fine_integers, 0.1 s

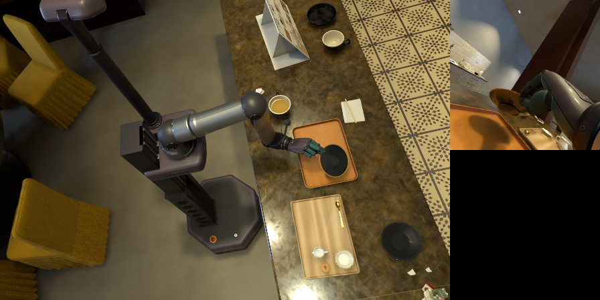R 634 -98 128, 73 -50 -47, 39 -26 88, 0, tips 15 41 123, 23 51 125, 6 51 124, -10 43 56, -22 42 51. Base. Camera 440 -691 1532, -14 44 -89, 97 -13 -21
63445,-9755,12849,18659,9925,5913,0,1511,4092,12299,2304,5104,12549,565,5132,12422,-1036,4327,5559,-2211,4224,5086,0,0,0

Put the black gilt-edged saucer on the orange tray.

63418,-9721,11470,18790,9981,5878,0,1746,6797,10998,1890,3326,11666,479,3633,11424,-1009,4264,5565,-2170,4228,5095,0,-15,0
